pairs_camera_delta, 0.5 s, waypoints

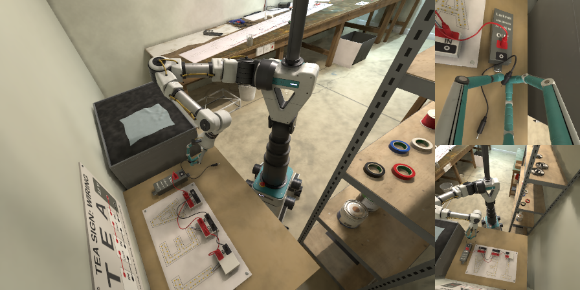R -129 84 997, -48 64 60, -15 -73 67, 6, tips 0 -14 199, 5 6 197, -4 6 197. Base. Camera 835, -11 -69 -72

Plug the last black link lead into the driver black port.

position x=-46 y=+24 z=-24 rotation rx=-7.2 ry=-18.7 rz=+23.9 grip=-6 thumb thumb_x=+0 thumb_y=+17 thumb_z=-6 index index_x=-10 index_y=-13 index_z=-6 middle middle_x=+13 middle_y=-11 middle_z=-7 | base forward=+0 left=+0 turn_left=+0.0
